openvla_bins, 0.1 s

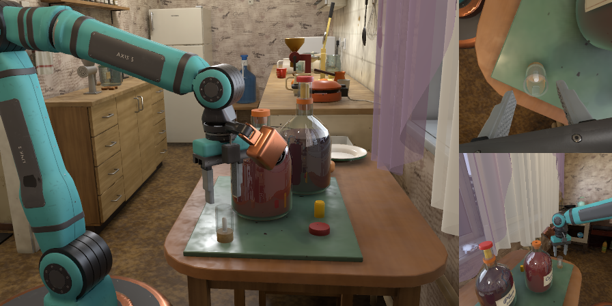R -13 85 931, 3 96 26, 83 -17 53, 56. Camera 442, -3 -96 -26

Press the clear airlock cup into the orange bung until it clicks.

128 136 130 128 128 128 130
